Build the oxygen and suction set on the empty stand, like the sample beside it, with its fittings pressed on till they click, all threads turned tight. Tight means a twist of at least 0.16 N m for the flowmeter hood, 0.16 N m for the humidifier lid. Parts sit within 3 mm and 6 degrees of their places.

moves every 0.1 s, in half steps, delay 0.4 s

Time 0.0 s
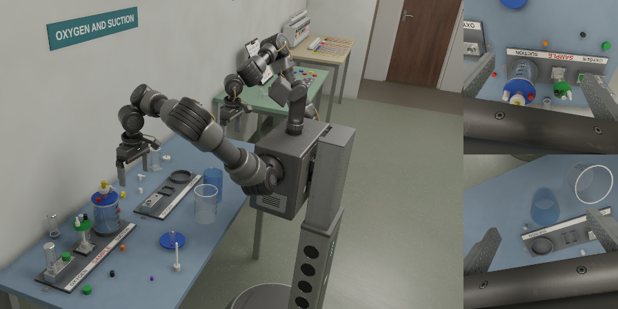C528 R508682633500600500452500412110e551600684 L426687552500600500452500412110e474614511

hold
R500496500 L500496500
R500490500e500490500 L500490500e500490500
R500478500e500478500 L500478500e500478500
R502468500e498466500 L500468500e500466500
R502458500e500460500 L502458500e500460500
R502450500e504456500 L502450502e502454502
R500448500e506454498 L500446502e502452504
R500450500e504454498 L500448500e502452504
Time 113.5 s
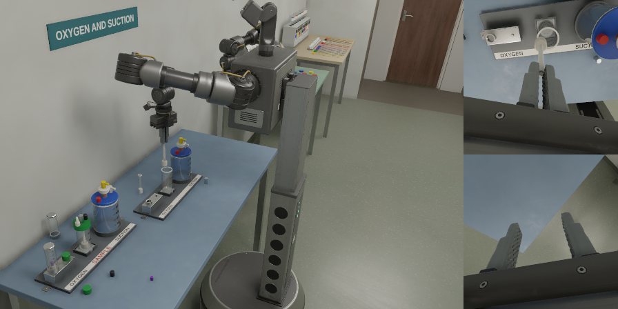C528 R505699784500600500455500589052e550611818 L438699647500600500566500575007e418605596

hold
hold
L500514496
L500532496
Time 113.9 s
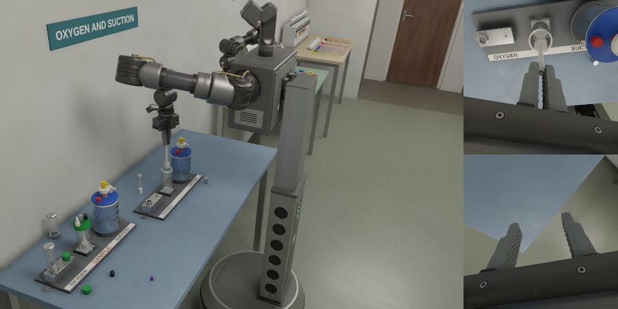C528 R505699784500600500455500589052e550611818 L440702650500600500566500575007e417608600

L500552496
L500566498
L500574498
L500576500
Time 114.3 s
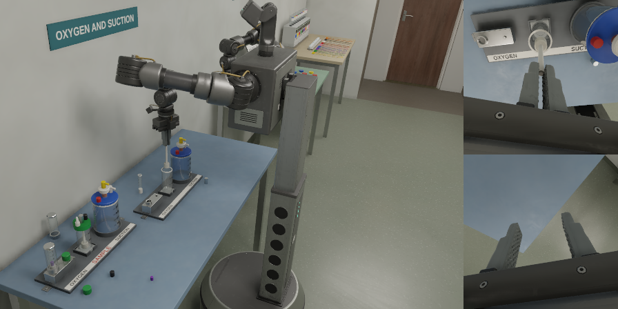C528 R505699784500600500455500589052e550611818 L440704650500600500566500575007e417609600

L500570500e499552508
L502562500
L500548500
L500538500
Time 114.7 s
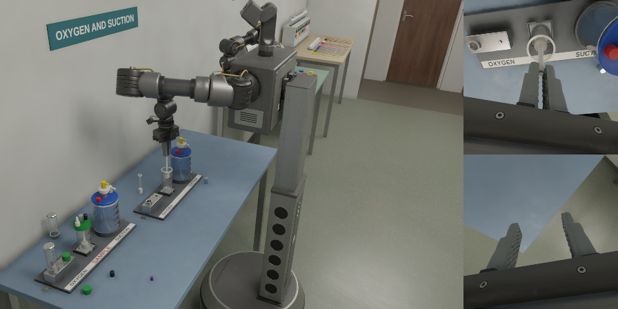C528 R505699784500600500455500589052e550611818 L440718649500600500566500575007e416619601

L500526500
L500518500
hold
hold
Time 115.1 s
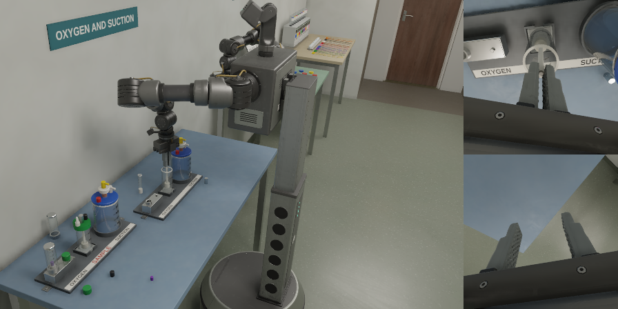C528 R505699784500600500455500589052e550611818 L440729650500600500566500575007e416629603

hold
L500500500500500500508
hold
hold
hold
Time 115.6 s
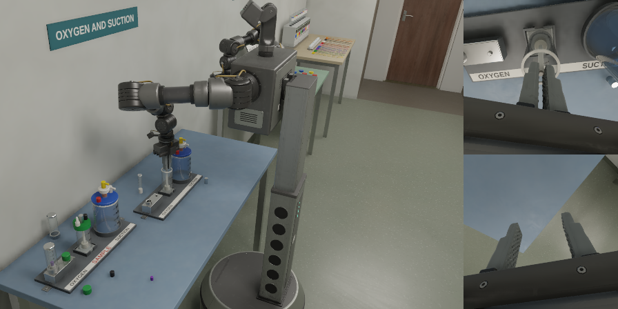C528 R505699784500600500455500589052e550611818 L440733650500600500566500575007e416633603

L500494498
L500484498
L494468500500504500500
L484452501500508500500
L460454503500518500510
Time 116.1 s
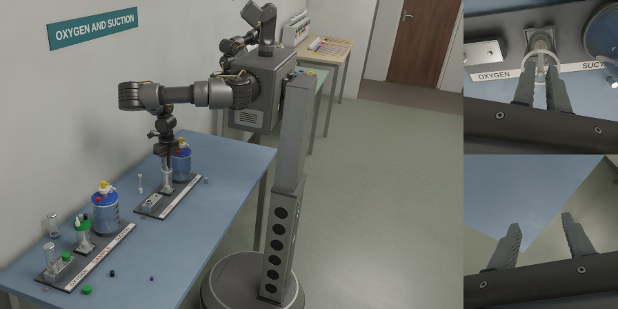C528 R505699784500600500455500589052e550611818 L440733650500600500566500575015e416633603

L432472505500530500500
L410504504500542500519e499486486
Re500496500 L396534505500548500500e500506498
Re500494500 L398556505500546500500e501524510
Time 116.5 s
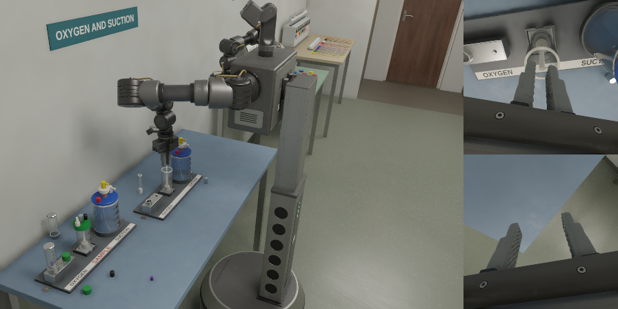C528 R505699784500600500455500589052e550611818 L438727650500600500568500573015e416628602

L420566503500538500500e501536516
L446560502500526502500e501536518
L472546502500516502500e501532516
L488528503e502518506
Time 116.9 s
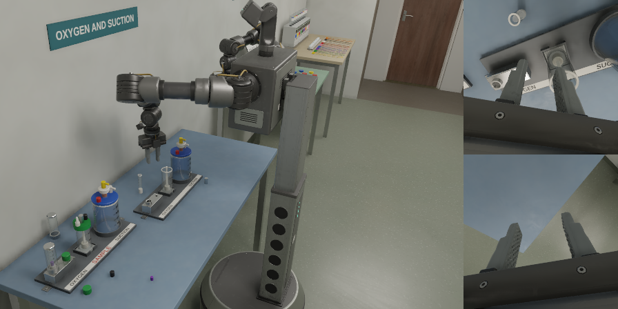C528 R505699784500600500455500589052e550611818 L422726650500600500585500553034e416625599

Le500508504
hold
hold
hold
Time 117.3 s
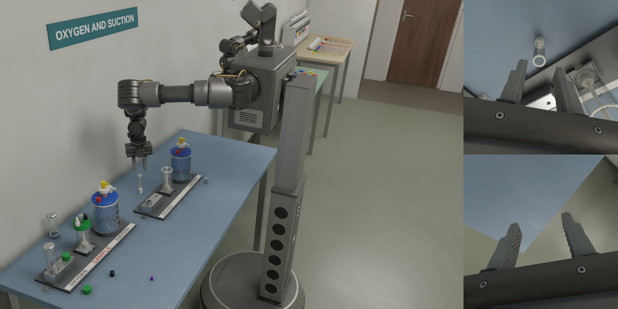C528 R505699784500600500455500589052e550611818 L409738651501600500594500535034e416632603

L500510498
L500524498
L500536498
L500540500
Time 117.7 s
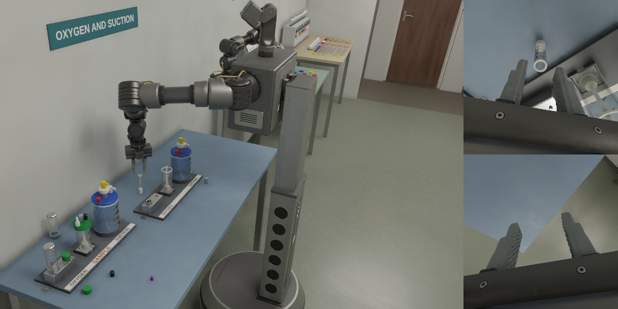C528 R505698784500600500455500589052e550611818 L409739651500600500594500534034e416633603

L500534500
L502524500
L500512500
hold
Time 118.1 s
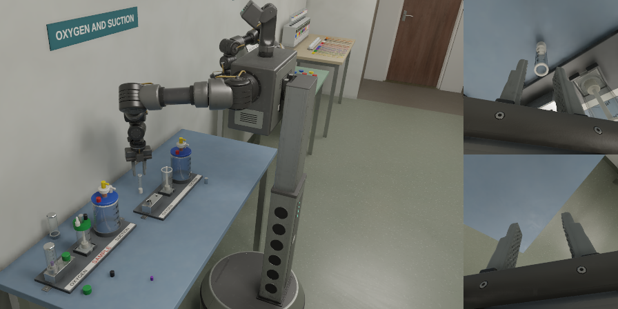C528 R505699784500600500455500589052e550611818 L409743651500600500594500534034e417635604

hold
L502500500500502500480
hold
hold
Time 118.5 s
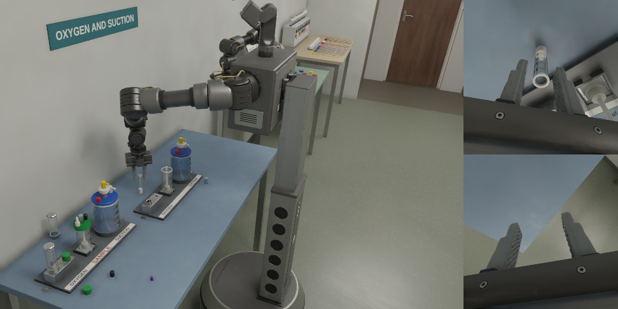C528 R505699784500600500455500589052e550611818 L409749651500600500594500534034e417639605

hold
hold
hold
L500484498500494500500
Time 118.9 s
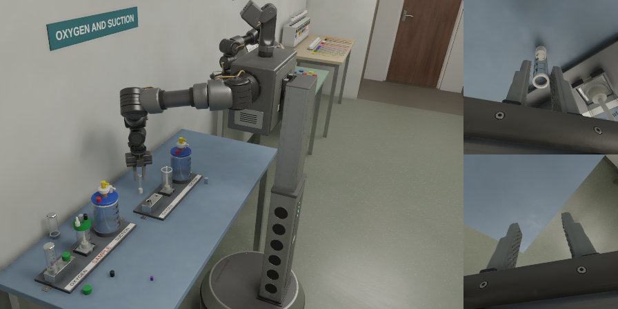C528 R505699784500600500455500589052e550611818 L409749651500600500594500533018e417639605

L502470494500484500500
L505452484502460500500
L512448473500438500500
L514456465500420500500
L516468463500412500500e503490454
L516478463500406500500e505494454
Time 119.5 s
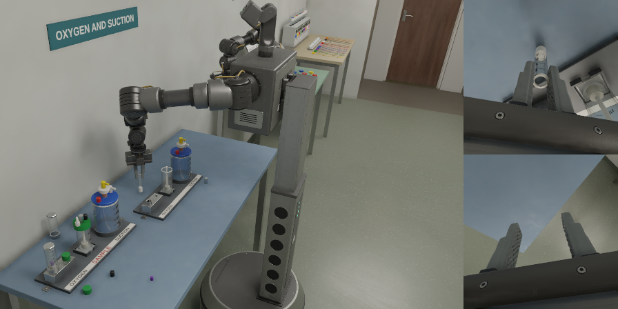C528 R505699784500600500455500589052e550611818 L409746650500600500593500538017e417638604

L516478465500404500500
L516482463500406498500
L516480463500408498500
L515482461500406498500
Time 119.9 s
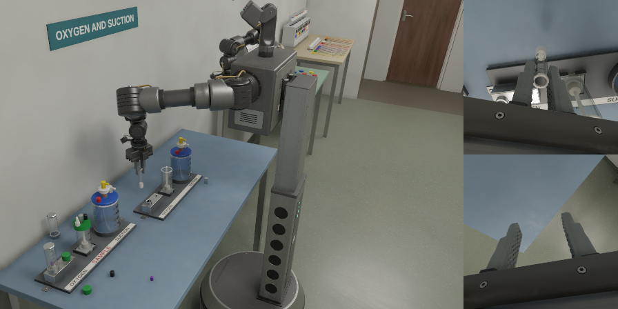C528 R505698784500600500455500589052e550611818 L412737644500600500562500578017e417634593

L515482461500406500500e509494459
L516482463500406500500
L516480463500406500500
L518482463500406498500
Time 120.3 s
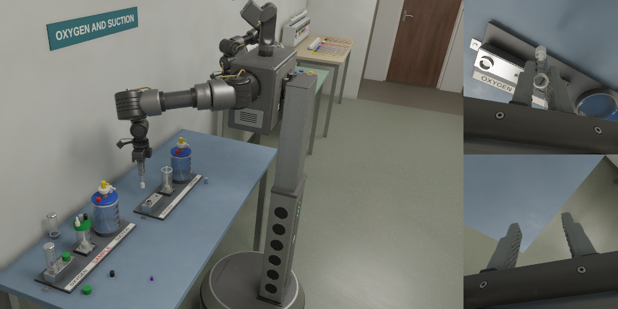C528 R505699784500600500455500589052e550611818 L415733637500600500500500600017e419634584

L518482463500406498500
L516484463500406500500
L516486463498406500500e514492463
L516486463500406498500e514486467
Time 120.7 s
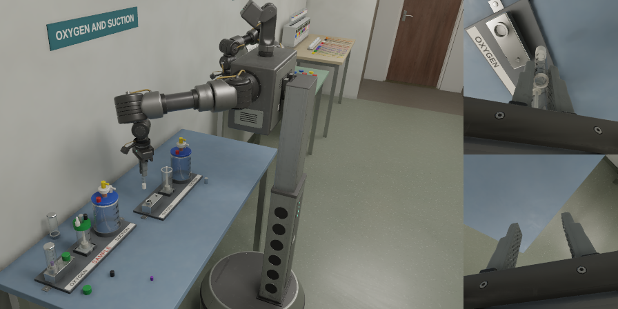C528 R505699784500600500455500589052e550611818 L418729629500600501439499579017e421633575

L516490465500408498500e512478469
L514502465500414500500e512486473
L512512469500424500500
L510518477500446498500
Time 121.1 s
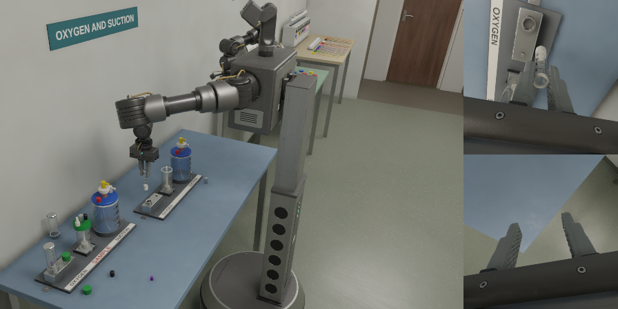C528 R505698784500600500455500589052e550611818 L421726621500600500403500525017e424633566

L505516488500470498500
L502510496500488500500
hold
hold
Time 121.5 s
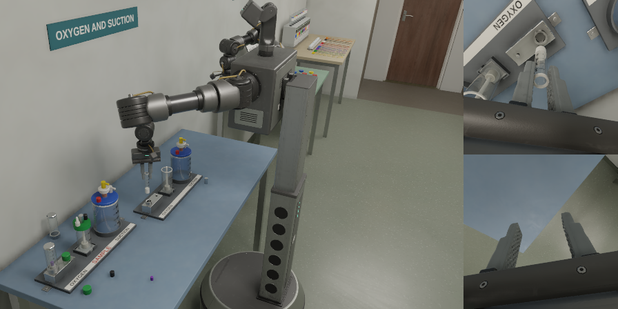C528 R505699784500600500455500589052e550611818 L424726615500600500406500465017e427631560

hold
hold
L502512498
L504526498
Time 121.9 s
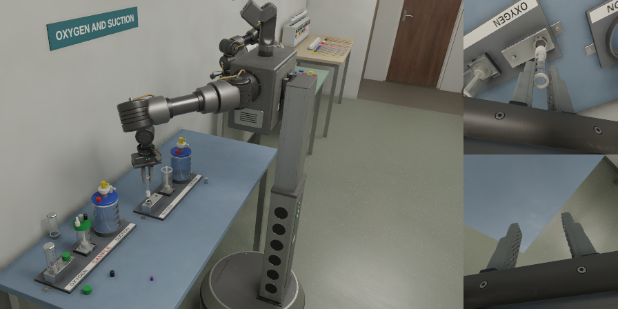C528 R505699784500600500455500589052e550611818 L425728613500600500412500452017e428632559

L504536498
L500536500
L500530500
L500522500
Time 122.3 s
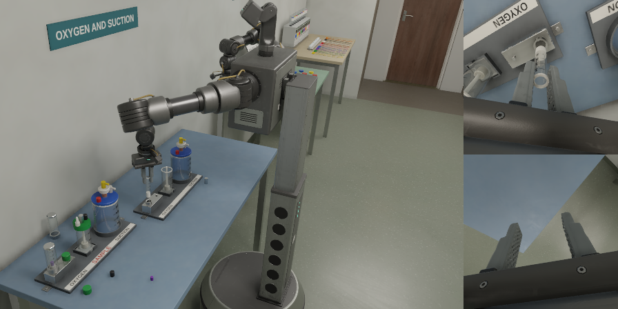C528 R505699784500600500455500589052e550611818 L425730613500600500412500453017e428633559

hold
L500504500
L500500500
hold
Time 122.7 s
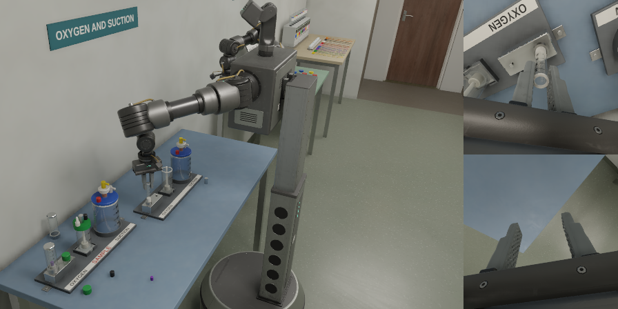C528 R505699784500600500455500589052e550611818 L425736613500600500412501453017e428637560

hold
L500500500500500500511
hold
hold
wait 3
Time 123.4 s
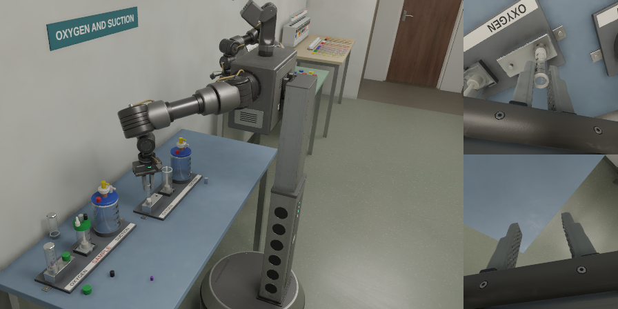C528 R505699784500600500455500589052e550611818 L425737613500600500412500453017e428638560

L500494500
L500482498
L500470498
L502462498
L503456490
L504450476
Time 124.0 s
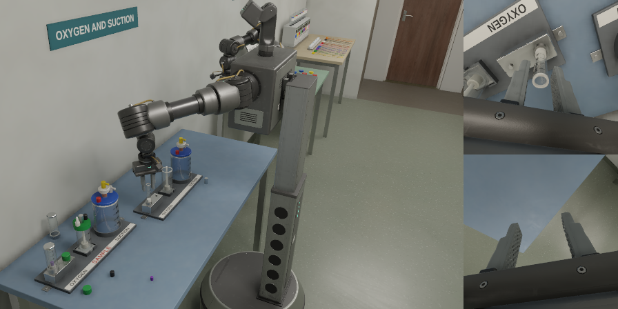C528 R505699784500600500455500589052e550611818 L425737613500600500412500453028e428638560

L508460447500502500500
L515482419500504500500
L521508392500506500500e568492409
L522528380500506500500
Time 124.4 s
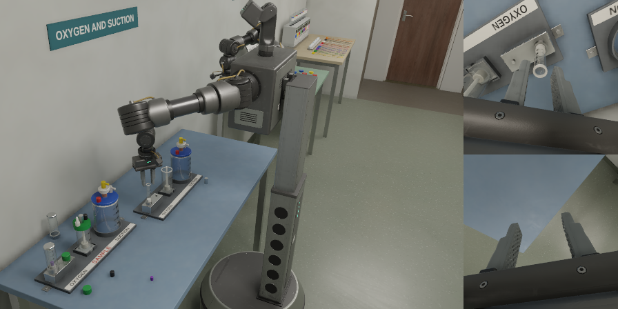C528 R505699784500600500455500589052e550611818 L425730612500600500412500453028e429634557

L522538378500506500500
L522542380500506500500
L520542380500506500500
L522542380498506500500
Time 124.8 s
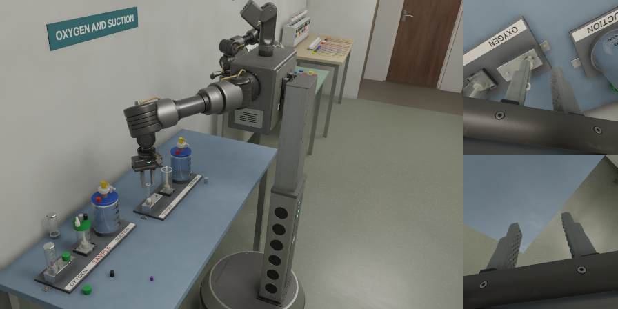C528 R505699784500600500455500589052e550611818 L428725597500600500411500455028e438630543

L522540380498506500500
L522540380500506500500
L522540380500506502500
L520540382500506502500
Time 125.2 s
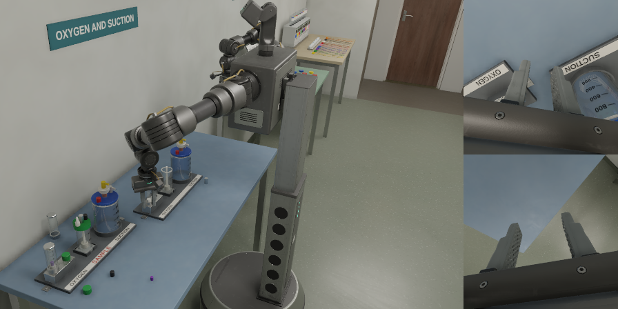C528 R505699784500600500455500589052e550610818 L433734572500600501409501459028e456631527

L522542380500506500500
L520542380500506500500
L521546390
L516550407498504502500
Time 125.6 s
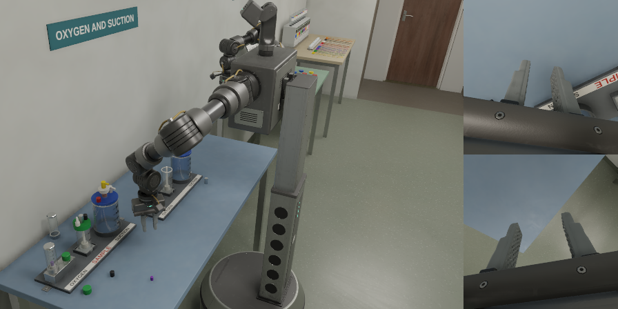C528 R505699784500600500455500589052e550610818 L437742548500600500407501463028e470630518

L512548433
L505538462500504500500
L503524484
L502510496
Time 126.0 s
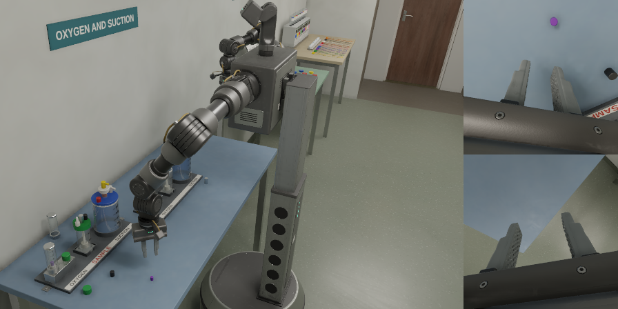C528 R505699784500600500455500589052e550610818 L442751524501600501406501466028e475629516

hold
hold
L500510500
L500522500
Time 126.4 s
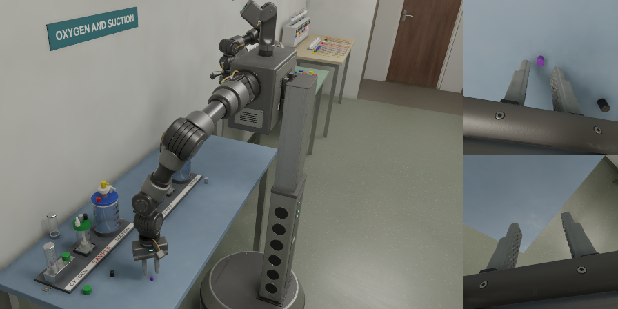C528 R505699783500600500455500589052e550610818 L443759514500600501405501469028e471633518

L502526500
L502522500
L500514500
hold
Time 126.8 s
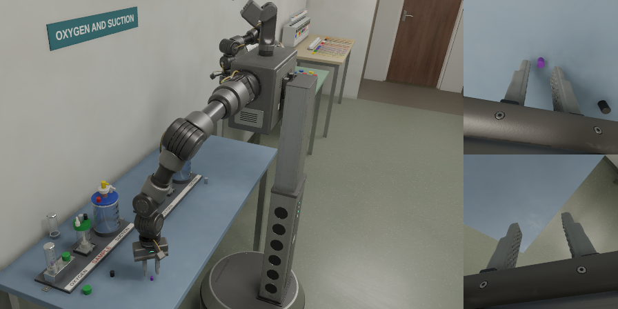C528 R505699784500600500455500589052e550610818 L444760514500600500405500468028e470633519

hold
L500498500500500500480
hold
L500500500
